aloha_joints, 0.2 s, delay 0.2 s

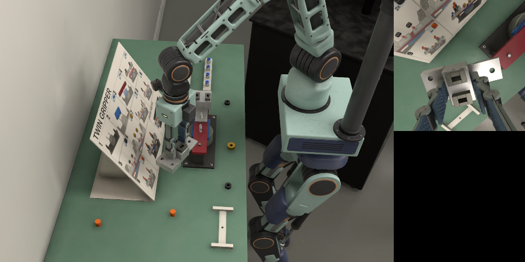R joints -40 19 -11 112 5 50 57, 405 227 184, 0 1 -100, -51 -86 -1, 39. Torso joints 417. Base. Camera 306 1075 1144, 4 -69 -73, -100 -7 1
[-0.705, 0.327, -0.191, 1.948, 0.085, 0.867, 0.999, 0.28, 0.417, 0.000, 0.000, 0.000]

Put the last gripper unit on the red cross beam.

[-0.607, 0.167, -0.177, 2.153, 0.036, 0.821, 0.632, 0.21, 0.417, 0.000, 0.000, 0.000]
